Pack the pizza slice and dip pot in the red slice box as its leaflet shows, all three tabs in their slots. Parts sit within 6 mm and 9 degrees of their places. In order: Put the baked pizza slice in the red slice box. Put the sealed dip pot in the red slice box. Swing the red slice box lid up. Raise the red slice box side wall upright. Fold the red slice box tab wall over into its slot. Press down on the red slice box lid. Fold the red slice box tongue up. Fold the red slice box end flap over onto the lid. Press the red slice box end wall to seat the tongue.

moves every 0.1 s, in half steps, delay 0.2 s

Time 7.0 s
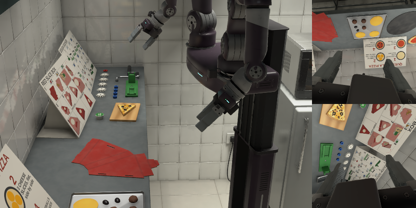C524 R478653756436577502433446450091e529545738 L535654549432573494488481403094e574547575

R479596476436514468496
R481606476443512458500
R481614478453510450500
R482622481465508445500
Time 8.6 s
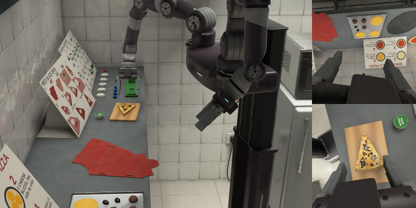C524 R466713748497588452400500507082e489600759 L535654549432573494488480403094e574547575

hold
hold
hold
R496530484499500502496
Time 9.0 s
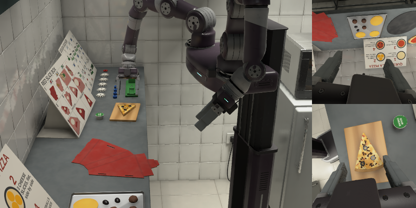C524 R465713748497588452400500507082e489600759 L535654549432573494488480403094e574547575

R489560470
R488566466
R491556471502500501500
R495540478
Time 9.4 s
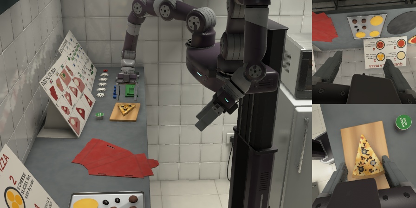C524 R464719744496587452400500507078e488606758 L535654549432573494488480403094e574547575

R499524487
R502510494501502502497
hold
R502498499500500500500
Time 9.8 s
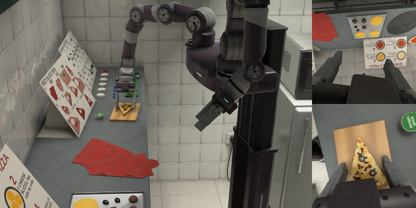C524 R463728740497588452400500507078e485614755 L535654549432574494488480403094e574547575

R502498501500500500497
R502498501500500500497
R502498501500500500497
hold
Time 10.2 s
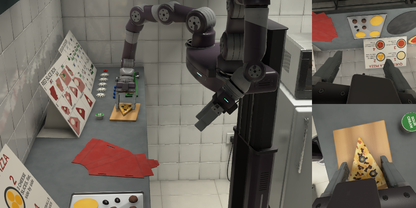C524 R463729740496588453400499508072e485614755 L535654549432573494488480403094e574547575

R500498500500500500497
hold
R502498499500500500497
hold
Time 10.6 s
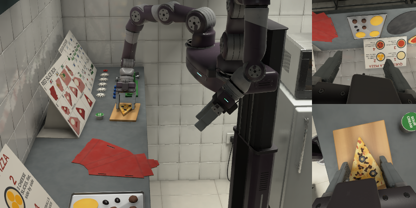C524 R463729740496588453400499508068e485614755 L535654549432573494488480403094e574547575

R502494499500500500497
R501478488500502500497
R498460468500506500497
R498452439500514500497
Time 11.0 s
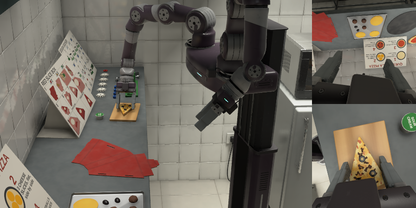C524 R463728739496588453400500508066e485614755 L535654549432573494488480403094e574547575

R498454415498520501497
R498466400498526501497
R497480394498528499497
R497492394500530500497
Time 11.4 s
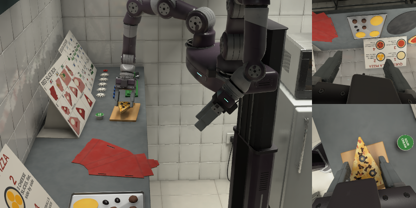C524 R462719725490588453402499520064e482603748 L535654549432573494488480403094e574547575

R499498396500530500497
R501500397498530501497
R499500396498530501497
R499500396499530502497
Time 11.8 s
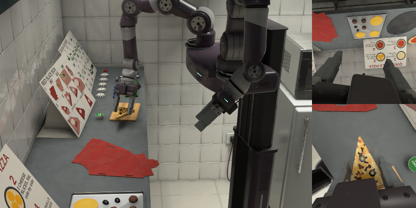C524 R462718702480588457409500541063e477599730 L535654549433574494488480403094e574547576

R499500396500530500497
R501500397498530499497e506504375
R499500394498530501497e515504372
R501500397499530502497e530504373
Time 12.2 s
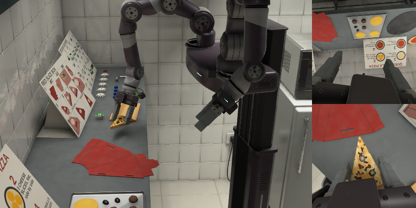C524 R462718679471588462420500561062e477599705 L535654549433574494488480403094e574547576

R501500397499530502497e541502378
R501500397498530501497
R498500398498530499497
R498498400500530500497
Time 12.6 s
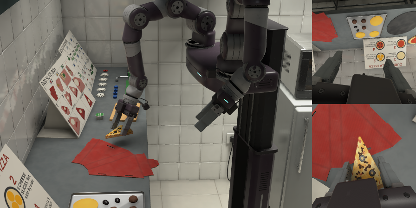C524 R462719656463588470436499577061e482600678 L535654549433574494488481403094e574547575

R500498401499530502497
R500498401499530502497
R501500403500530500497
R500500405500530500497
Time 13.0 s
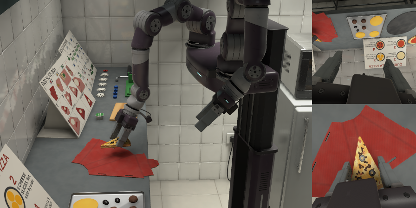C524 R461719636457587478453500588060e494601658 L535654549433574494488481403094e574546576

R501498411499528502497
R505498443498518499497
R505498483498506499497
R499498502498502499497
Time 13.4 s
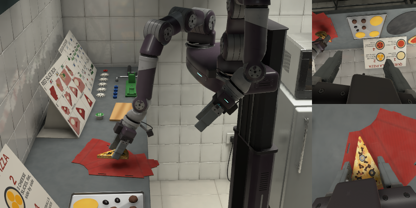C524 R462719614453587487473500596059e504606645 L535654549432574494488481403094e574546576

R499498504500500500497
R501498504500500500497
R501500502500500500497
R496516499500500500497
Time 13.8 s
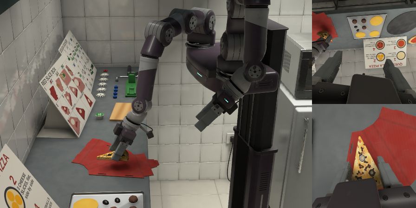C524 R462720611453587488476500597058e505607643 L535654549432573494488480403094e574546576

R491534495500500500497
R490540497498500499497
R490536497498500499497
R494526498500500500497
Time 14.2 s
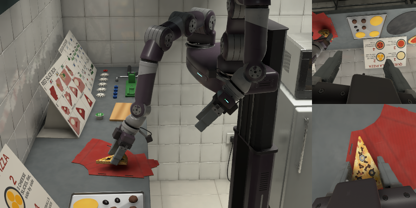C524 R461725610453588488476500597058e505612643 L535654549432573494488481403094e574546576

R496518501500500500528
hold
hold
hold
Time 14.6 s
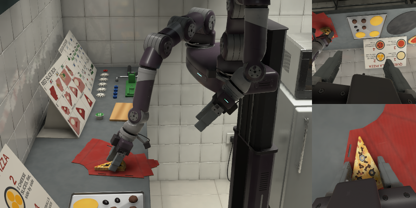C524 R459730610454588488476501597075e504619644 L535654549432573494488481403094e574546576

R503496503
R511472505
R520446510
R515444535
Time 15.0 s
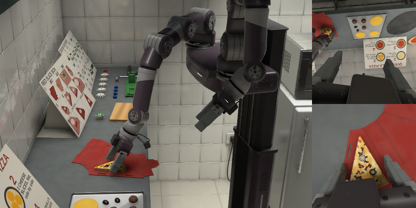C524 R459730610454588488476501597086e504619644 L535654549432573494488481403094e574546576

R505456566499498502500
R494472592
R486486606500498500500
R485492612500496500500
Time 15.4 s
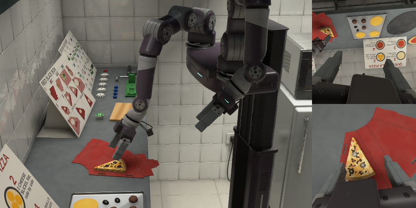C524 R461719619453587487475501597086e503606646 L535654549432573494488481403094e574546576

R485494612
R485494610500498500500
R485494610500498500497
R485494612500498500500e449492575 Le499500502
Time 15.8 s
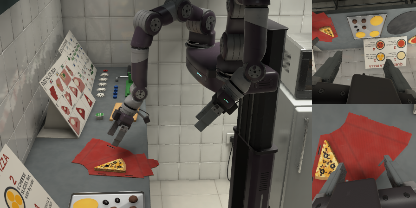C524 R458718640453587486473501596086e494601658 L535654549432573494488481403094e574547576

R485496612499498502497
R483500609
R483500611502498501497
R485500610502498501500
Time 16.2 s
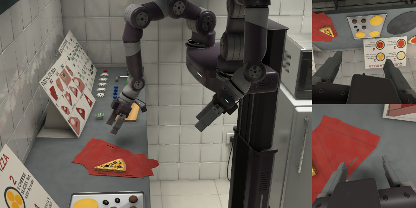C524 R454717663453587485471501596080e484599675 L535654549432573494488481403094e574547576

R483502609499498502497
R485504612499498502500
R485504612502498501497
R485504610502498501500
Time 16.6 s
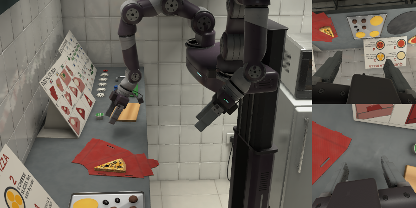C524 R449718690453587484469501595074e477599697 L535654549432573494488481403094e574547576

R483504609500498500497
R483504609499498502500
R487506604501498502497
R490502568
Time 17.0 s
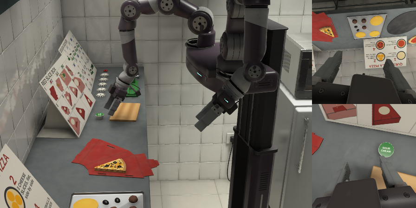C524 R445719711453587483467501594068e476601721 L535654549432573494488481403094e574547576

R498500524501500498497
hold
R501498496502502501496
R502498499
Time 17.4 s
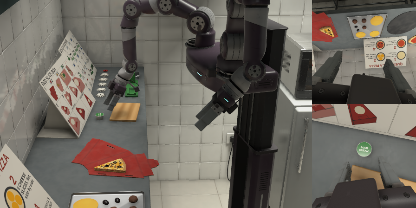C524 R443720726453587482465501594062e479602734 L535654549432573494488480403094e574547576

hold
hold
hold
R477518494498500499495
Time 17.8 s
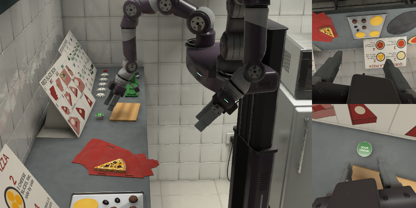C524 R443720725453587483466500594058e479602734 L535654549432573494488481403094e574547576

R456538488
R456544488500498500497
R463538490
R477528494500500500500
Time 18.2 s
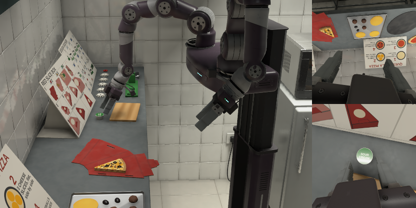C524 R437725724453587483466501594050e477607732 L535654549432573494488480403094e574547576

R488516497
R498506499
hold
hold
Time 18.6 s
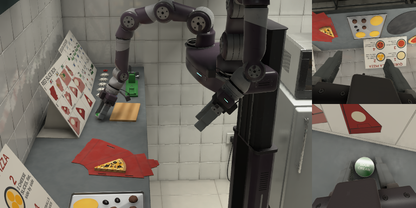C524 R432731722453587482465501594050e476614730 L535654549432574494488480403094e574547576

R500498500500500500494
hold
R502498501500500500494
hold
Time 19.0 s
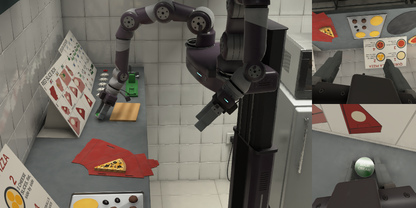C524 R432731722453587482466500594044e476614729 L535654549432573494488480403094e574547576

R502498501500500500494
hold
R502496499
R507478489
R513458474
R526452449500498500500
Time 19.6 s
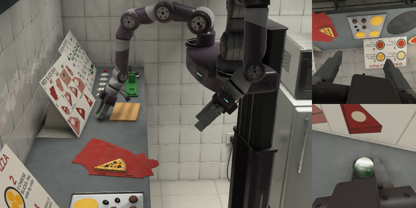C524 R432731722454587483466500594040e476614729 L535654549432573494488480403094e574547576

R537454425500496500500
R545468410500496500500
R546484405500496500500
R546494405498496499500
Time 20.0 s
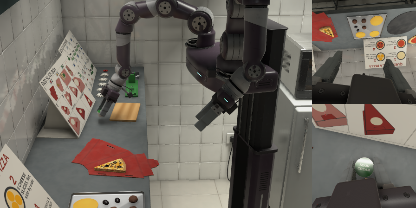C524 R437722712453587482465500594040e475604722 L535654549432574494488480403094e574547576

R547500403498494499500
R546502405
R546500405498494501500
R548500405498494499500e519502404
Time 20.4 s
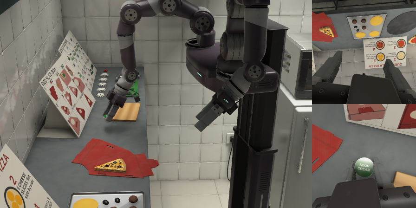C524 R447720691454587481462500593040e476601704 L535654549433574494488480403094e574547576

R548500405500496500500e526502401
R546500405500496500500e536502402
R547500407498494499500e543502410
R547500407498494499500e550502414
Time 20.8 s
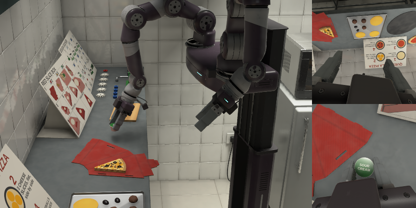C524 R456720673455587480460500591040e481602682 L535654549432574494488481403094e574546575

R546500407498496499500e555502417
R546500407498494499500e557502424
R546500407e559502427
R546500407500496500500
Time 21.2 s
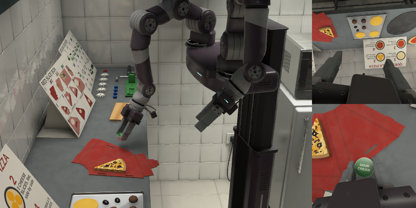C524 R467721649455587478457500590040e492602663 L535654549433574494488481403094e574547575

R544498406500494500500
R544498406
R542500414498496499500
R528500448498496499500
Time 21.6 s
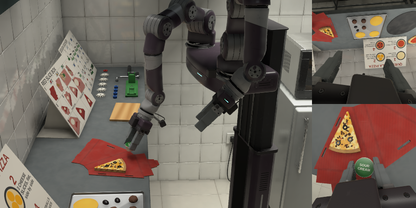C524 R477721629456587477454500589040e505603648 L535654549432574494488481403094e574547576

R510498484
hold
hold
hold
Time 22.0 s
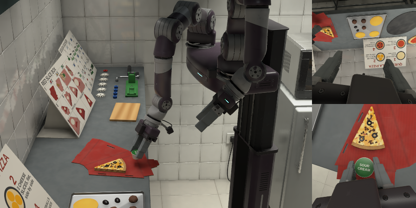C524 R483721616457587475452501587040e513604642 L535654549432573494488481403094e574546576

hold
R501498502
R501498504
hold
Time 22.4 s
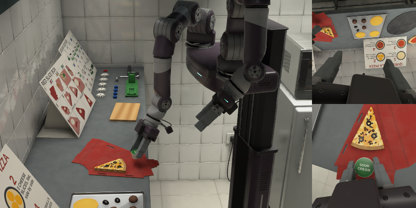C524 R483721616457587475452501587040e513604642 L535654549432573494488481403094e574547576

hold
hold
hold
R490524499 L486518538498522483497
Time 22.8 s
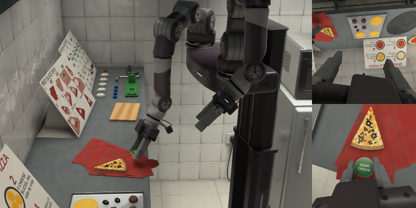C524 R483721617457587475452501587040e513604642 L535654549432573494488481403094e574547576

R478546496 L472538573499544467494
R478544496 L468544582498554462500
R486528498500500500510 L470538573495556464497
R494512500 L476536566493558465500
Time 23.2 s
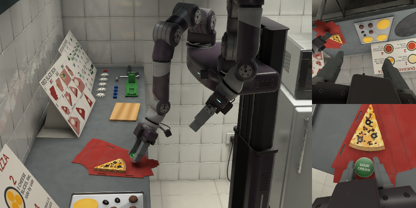C524 R481725616457587476452501587040e511609642 L533657554439579501475482405088e568546577

R503496503 L481534563490558468500
R513470506498500499500 L482532561487558472500
R517446515496502499500 L480532561483558477495
R504446538489510495500 L476534560480558482500
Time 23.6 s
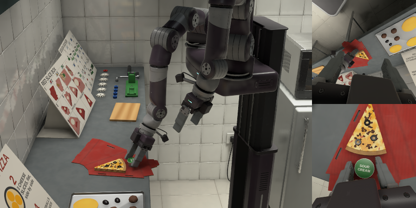C524 R479730615457587476452500587050e510613643 L526667570470594518430491429085e553547579

R486456560477520492500 L473534561479560486497
R468472581466528487500 L469534562478562490500
R457484590460534485500 L467536562477562494497
R454490593459536485500 L465536561476562498500
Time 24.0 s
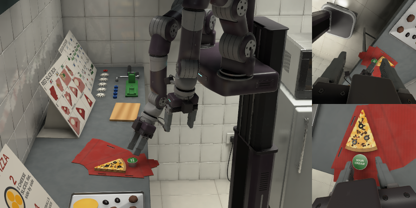C524 R480721621457586473456507590050e508602647 L521674581490599514408496461077e536550586

R455488592459534485500 L466534559477560502497
R456488594459534485500 L465534561478560505500
R454486593459534485500 L463536561478560505497
R453486593459536485500 L459538561477562508500
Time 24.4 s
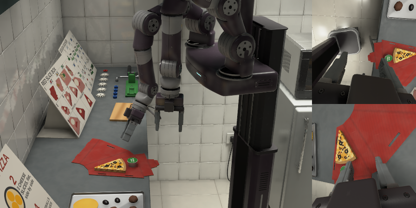C524 R469717642458580458485540590050e491602666 L512684596498600496401498514071e523557601

R452488595460536485500 L454540564478562513496
R452488595460534485500 L452542570477560515500
R453486593460534485500 L451544574478558519496
R453486593460534485500 L446548579481558524500
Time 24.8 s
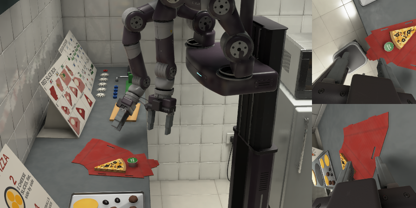C524 R458714662454571446513565575050e479606693 L503693609487597481418500557064e516567620

R454488587462532488500 L442552584483558526496
R472492552477520492500 L442552586485554531500
R492496516 L441552588488552536496
L442554586490548539500
